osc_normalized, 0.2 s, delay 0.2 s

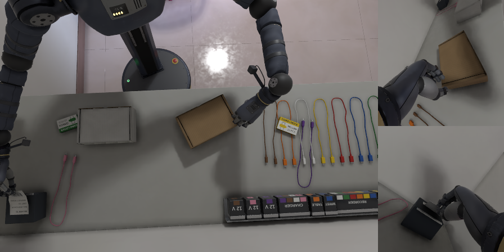R 457 -711 918, 70 -26 -67, 64 -19 74, 0, tips 15 43 124, 21 54 125, 4 53 125, -12 46 121, -28 51 109. L 548 251 932, 0 0 -100, -31 95 0, 21, tips 15 -29 124, 21 -65 126, 4 -65 125, -12 -65 122, -28 -68 109. Base. Camera 614 -19 1778, -12 7 -99, 41 91 1

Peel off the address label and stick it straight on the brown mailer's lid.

[0.001, 0.000, 0.208, 0.000, 0.000, 0.000, 1.00, 0.000, 0.000, 0.000, 0.000, 0.000, 0.000, 0.000, 0.000, 0.000, 0.000, 0.000, 0.000, 0.000, 0.000, 0.000, 0.000, 0.000, 0.000, 0.000, 0.000, 0.000, 0.55, 0.000, 0.000, 0.000, 0.000, 0.000, 0.000, 0.000, 0.000, 0.000, 0.000, 0.000, 0.000, 0.000, 0.000, 0.000, 0.000, 0.000, 0.000]
